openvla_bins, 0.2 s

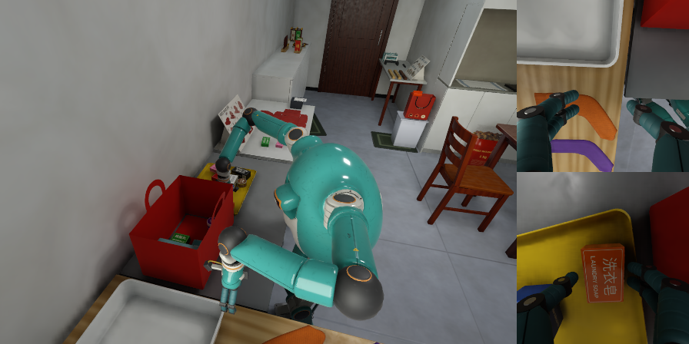R -175 160 1425, -3 82 57, -42 51 -75, 70, tips 0 -44 146, 12 43 147, -12 42 147. L -70 362 802, -3 82 57, 25 -55 80, 68, tips 0 43 146, 12 -42 147, -12 -42 147. Base. Camera 986, 3 -82 -57

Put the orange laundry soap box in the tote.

128 131 130 128 128 128 141 128 128 128 128 128 128 128 128 128 128 128 128 128 128 128 138 128 128 128 128 128 128 128 128 128 128 128 128
